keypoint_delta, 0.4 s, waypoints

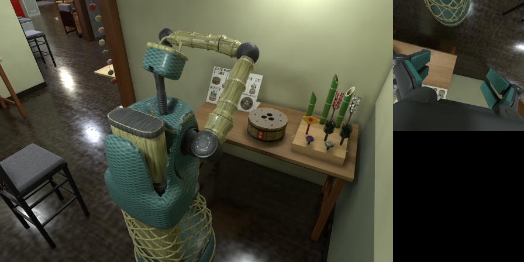R -184 636 1463, 0 100 0, -85 0 53, 112. Base. Camera 1020, -2 59 80, 100 3 0

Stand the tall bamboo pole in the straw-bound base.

R499500499500499500500499500 B502500451
